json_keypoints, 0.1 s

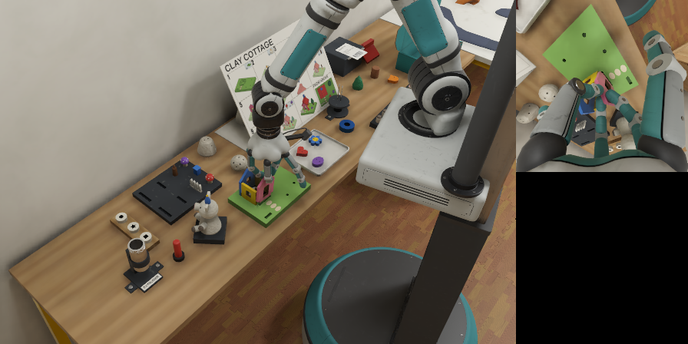R 395 199 104, -2 -3 -100, 25 97 -4, 8, tips 0 -9 143, 89 -29 145, 9 10 145, -9 10 144, -100 -32 140. Base. Camera -31 1097 1083, 33 -64 -70, -89 -46 0
{"arm": {"points": [397.0, 203.2, 224.1, 391.4, 185.4, 104.7, 398.4, 212.6, 103.7], "thumb": [0.0, -9.2, 143.1], "index": [89.0, -29.2, 144.9], "middle": [9.4, 9.7, 145.0], "ring": [-9.2, 9.7, 144.4], "little": [-99.9, -32.1, 140.1]}, "base": [0.0, 0.0, 0.000]}

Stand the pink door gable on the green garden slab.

{"arm": {"points": [397.4, 202.4, 221.2, 393.0, 188.9, 101.6, 397.9, 208.2, 100.9], "thumb": [0.0, -7.6, 141.4], "index": [89.1, -29.3, 144.9], "middle": [0.4, 7.7, 141.0], "ring": [-1.4, 7.2, 140.6], "little": [-99.7, -32.0, 140.5]}}
